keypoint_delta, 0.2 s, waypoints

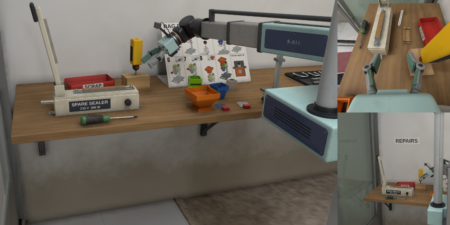R -74 385 1496, -74 58 -34, -41 1 91, 68. Base. Camera 1296, 1 37 93, 100 -3 0

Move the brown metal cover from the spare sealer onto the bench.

R451493454511517508515519510 B500500500
